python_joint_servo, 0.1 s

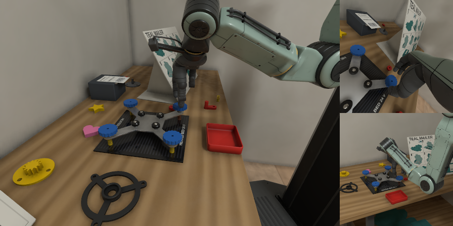R joints 3 5 108 -40 -111 79, 484 -143 87, 0 0 -100, -13 -99 0, 51, tips 19 21 149, 30 91 150, 9 91 150, -13 49 79. Torso joints 664. Camera 611 375 317, -16 -86 -48, -99 17 2
arm.servo_j([0.047, 0.086, 1.891, -0.697, -1.942, 1.382])
arm.gripper.move(0.051)
arm.move_thumb(0.019, 0.021, 0.149)
arm.move_index(0.030, 0.091, 0.150)
arm.move_middle(0.009, 0.091, 0.150)
arm.move_ring(-0.013, 0.049, 0.079)
torso.move(0.664)

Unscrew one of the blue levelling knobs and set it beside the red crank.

arm.servo_j([0.047, 0.083, 1.886, -0.695, -1.934, 1.385])
arm.move_index(0.031, 0.092, 0.150)
